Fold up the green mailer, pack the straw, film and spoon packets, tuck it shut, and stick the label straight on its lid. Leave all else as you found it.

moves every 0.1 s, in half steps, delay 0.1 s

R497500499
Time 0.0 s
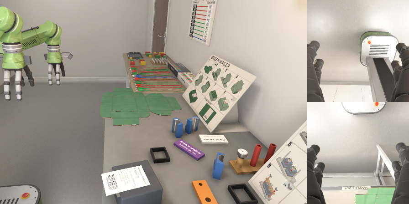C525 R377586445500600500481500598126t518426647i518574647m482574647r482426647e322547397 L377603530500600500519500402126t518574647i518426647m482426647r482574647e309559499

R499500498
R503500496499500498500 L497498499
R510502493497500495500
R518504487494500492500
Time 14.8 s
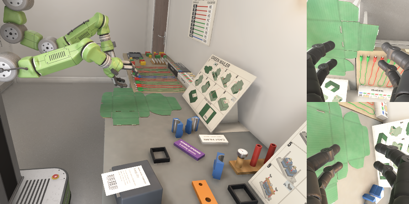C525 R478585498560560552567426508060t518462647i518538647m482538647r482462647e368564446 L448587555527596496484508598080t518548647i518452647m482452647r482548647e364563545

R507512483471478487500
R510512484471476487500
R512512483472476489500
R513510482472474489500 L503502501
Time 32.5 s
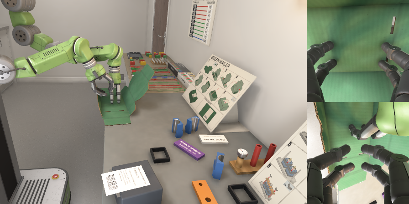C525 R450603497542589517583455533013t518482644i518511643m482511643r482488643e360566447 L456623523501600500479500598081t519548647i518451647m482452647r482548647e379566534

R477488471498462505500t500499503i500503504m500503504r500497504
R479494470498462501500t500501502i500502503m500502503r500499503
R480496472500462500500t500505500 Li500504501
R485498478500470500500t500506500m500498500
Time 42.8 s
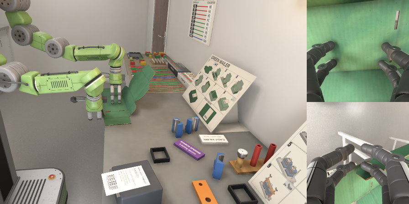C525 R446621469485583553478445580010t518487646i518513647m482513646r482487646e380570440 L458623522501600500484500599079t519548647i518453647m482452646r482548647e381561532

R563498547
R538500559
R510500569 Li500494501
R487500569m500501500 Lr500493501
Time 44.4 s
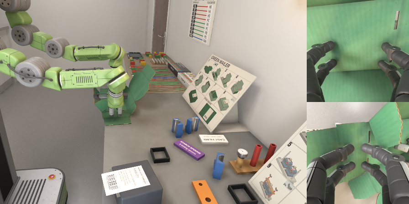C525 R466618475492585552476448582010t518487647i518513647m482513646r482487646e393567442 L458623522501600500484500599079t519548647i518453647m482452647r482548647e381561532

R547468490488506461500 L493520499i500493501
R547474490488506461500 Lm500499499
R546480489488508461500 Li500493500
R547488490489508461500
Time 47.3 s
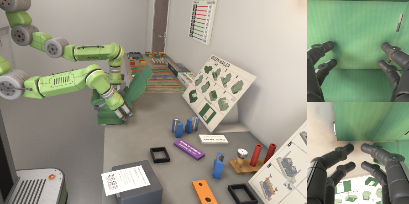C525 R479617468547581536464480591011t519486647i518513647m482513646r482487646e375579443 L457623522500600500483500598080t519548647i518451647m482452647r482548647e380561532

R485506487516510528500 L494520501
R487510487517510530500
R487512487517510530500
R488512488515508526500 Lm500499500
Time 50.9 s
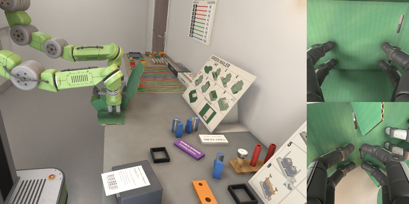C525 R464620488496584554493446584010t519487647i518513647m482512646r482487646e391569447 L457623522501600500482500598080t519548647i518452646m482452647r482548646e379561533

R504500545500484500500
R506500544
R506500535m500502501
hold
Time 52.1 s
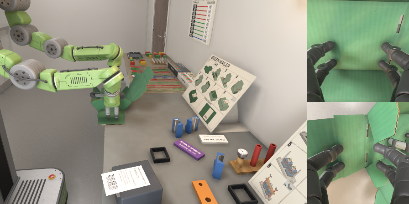C525 R458618473490582557486442580058t518463646i518537647m482542646r482463647e386569440 L457623522501600500482500598080t519548647i518452646m482452647r482548646e379561533

R448476412520498504500t500497501r500499500
R446476413522498505500t500504501 Lr500496501
R457494432518500505500t500506500r500501500
R478524464r500501500
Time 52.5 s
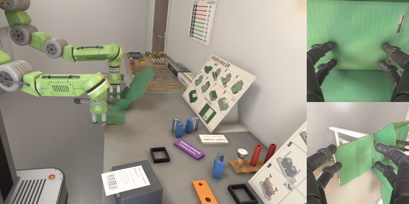C525 R448613455489573568487431571063t518459647i518538647m482539646r482461646e380567433 L457623522501600500482500598080t519548647i518452646m482452647r482548646e380561533

R494546492t500502500
R502552504
R499542516
R496522533
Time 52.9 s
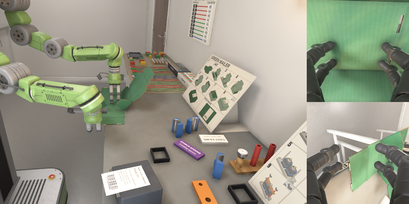C525 R446622453488571570488429570060t518462646i518538647m482539646r482461646e381571432 L457623522501600500482500598080t519548647i518452646m482452647r482548646e380561533

R494504546
R491496549500500500500
R494480541e487504513
R501456524e495496507
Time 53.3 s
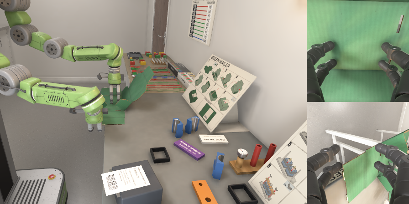C525 R445623462488571569488430570060t518462647i518538647m482539646r482461646e378572436 L457623522501600500482500598080t519548647i518452646m482452647r482548647e380561533

R510436515
R513432518
R516438528r500501500 Lr500495501
R517442539
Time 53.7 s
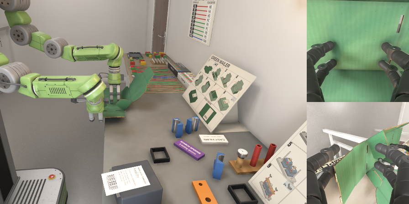C525 R447611466488571569488430570060t518462647i518538647m482539646r482460647e379568437 L457623522501600500482500598080t519548647i518452646m482452647r482548647e380561533

R516450550r500503500
R514460560
R515472566
R516480568504500500500t500501500r500503500
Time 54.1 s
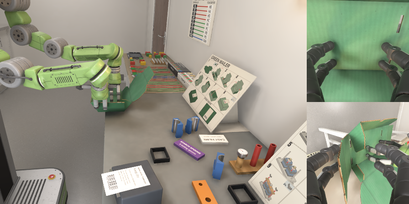C525 R450601476488571569488430570061t518461647i518538647m482539646r482461647e382565440 L457623522501600500482500598080t519548647i518452646m482452647r482548647e380561533

R517490570509500500500
R517500570516500501500
R512508570520500504500t500501500
R504512567522500505500
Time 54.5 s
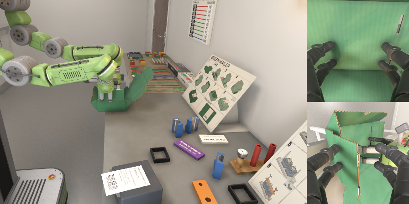C525 R453600490487566574488425565060t518462647i518538647m482539646r482463647e385566443 L457623522501600500482500598080t519548647i518452646m482452647r482548647e380561533

R498512555519500502500
R497506530
hold
Rr500506500 Lr500494501
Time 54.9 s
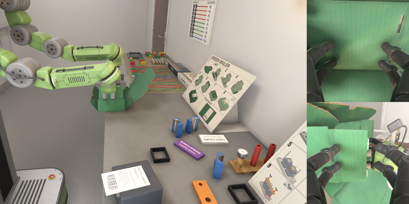C525 R453601498486558580490419558060t518462647i518538647m482539646r482459646e385568444 L457623522501600500482500598080t519548647i518452647m482452647r482549647e380561533

hold
Rr500507500
R500500504r500508500
hold
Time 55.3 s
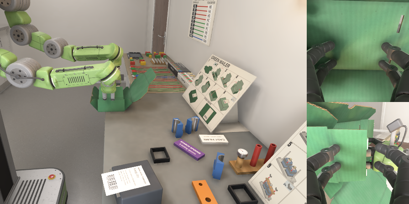C525 R453601499486558580490419558060t518462647i518538647m482539646r482459646e385568444 L457623522501600500482500598080t519548647i518452646m482452647r482549647e380561533

R500500504502500499500r500509500
hold
R500496500r500510500 Lr500493501
R506468477495500498500r500510500
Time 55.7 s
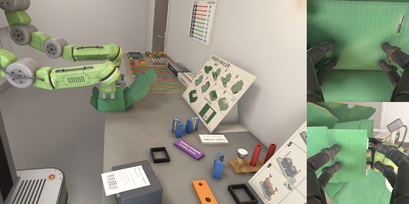C525 R453601499486558580490419557060t518462647i518538647m482539646r482459647e385568444 L457623522501600500482500598080t519548647i518452646m482452647r482549647e380561533

R509434451483498497500r500511500
R507410452471498495500
R505406471463500494500t500502500i500498500m500498500r500507499
R509436491462500494500t500505500i500495500m500495500r500502500
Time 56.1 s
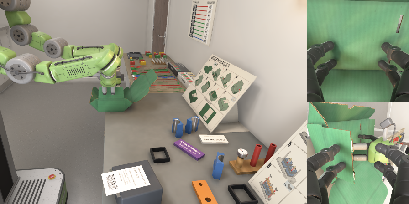C525 R454588491488569572488427568060t518462647i518538647m482539646r482469647e387559444 L457623522501600500482500598081t519548647i518451647m482452647r482548647e379561533

R516476501462498494500t500501500i500495500r500499500 L492516502t500498500i500503501m500502500r500494500
R518500505462498494500t500499500i500495500m500495500 L489480501t500493500i500508500m500508500r500492500
R518504505464500495500i500496500m500495500 L481438503499500503500t500489500i500512500m500512500r500488500
R510500502478500495500t500503500m500498500r500503500 L465410520490500498500t500490500i500511500m500512500r500488500
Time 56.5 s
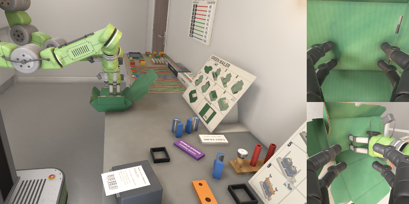C525 R457584490490584553485446583053t518464647i518533647m482534646r482470647e390554447 L456622523500600500482500598076t519545647i518454647m482454647r482544647e379561533

R499498503489500496500t500511498i500487497m500488498r500514497 L438416542479500497500t500489500i500512500m500512500r500488500
R490504525484500495500t500504500i500499500m500498500r500499500 L420434560471500496500t500489500i500512500m500512500r500488500
R487512551471500495500t500504499i500494499m500493499r500503499 L417446566467500496500t500488500i500512500m500512500r500488500
R491526563463500494500t500499501i500505501m500504501r500493501 L414468569465500502500t500488500i500512500m500512500r500488500e433500540
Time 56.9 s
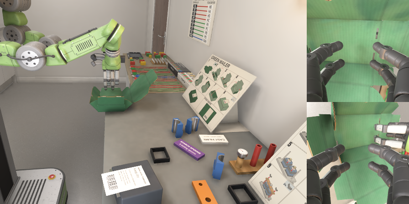C525 R459585492492591542484458589038t518471646i518525645m482526645r482477645e392553451 L446606529504599488482513598047t519531647i518468647m482469647r482530647e367559538

R494540561461500493500 L412490570463500507500t500488500i500513500m500512500r500487500e439498535
R494560552462502492500 L411510569463498511500i500512500m500511500r500494500e447496528
R495576545465502493500 L409522565464498513500t500495500i500506500m500505500r500494500e454492525
R494594528472500494500e501524529 L414540552465498515500t500497499i500503499m500503499r500496499e470498521
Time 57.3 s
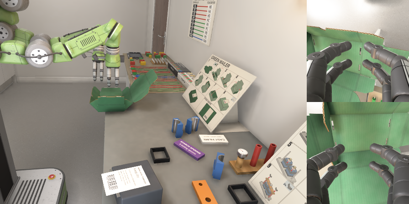C525 R457595504497599513483487598043t518470647i518529646m482530646r482471646e392556465 L426603544502592461480539590015t519516647i518485647m482485647r482516647e351559546

R494604514482500495500 L425550537466498517500t500493497i500509496m500509496r500488496e485502519
R496606504489500496500 L452538520478498513500t500498499i500503499m500503499r500497499
R496598502494500496500 L480518505t500496499i500507498m500506498r500494498
R500572500 Lt500494498i500509497m500509497r500492497
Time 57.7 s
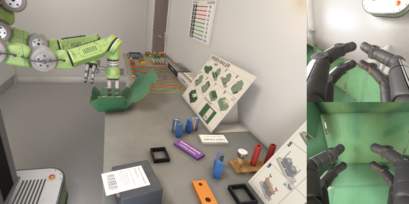C525 R457616508499600500482500598044t518470647i518530646m482530646r482470646e391562468 L413611550495582443475554581005t519511645i518490645m482490645r482508645e348559548

R498554496 Lt500502502i500496502m500497502r500505502
R498528496
hold
Ri500501501 Lm500497501
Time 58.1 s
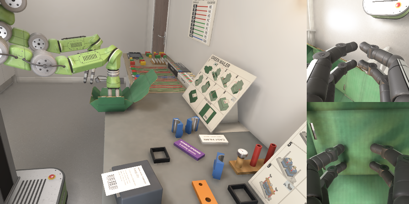C525 R457623508501600500482500598043t518470646i518529646m482529646r482470646e391564468 L413611550495583444475553581005t519511646i518490646m482490646r482510646e348559548

Lt500501500i500499500
Rm500501501
Ri500502501
Rr500499501 L502514495505502497500
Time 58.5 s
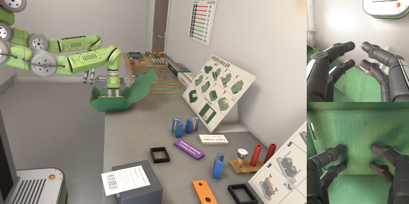C525 R457623508501600500482500598043t518470646i518529646m482529646r482470646e391564468 L413611550495583444475553581010t519513647i518487647m482487647r482513647e349559549

L506546490515504490500
Ri500502502 L521560488518504482500
Rm500502501 L546540493507500479500
Ri500503502 L567516500496498479500
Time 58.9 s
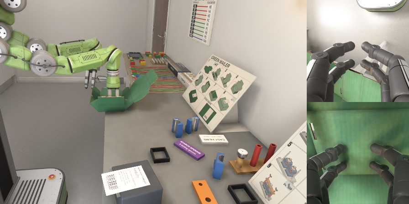C525 R457623508501600500482500598043t518470647i518528646m482529647r482469647e391564468 L418619548502587451482549585010t519513647i518487647m482488646r482513647e347567547

L577508502492498484500
L579506497493500490500
Ri500505502r500502501 L578500490496500493500
L566498476
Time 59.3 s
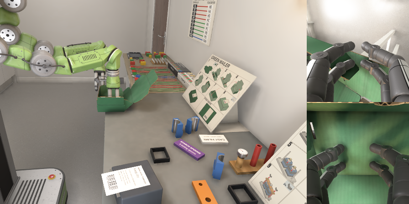C525 R457623508501600500482500598042t518470647i518528646m482530647r482469647e391565468 L433621548509584446486554583010t519513647i518487647m482487647r482513647e358568551

Ri500506501 L547498455
Rr500502500 L525498438
L510498435m500499500
Ri500506502r500502500 L501498439
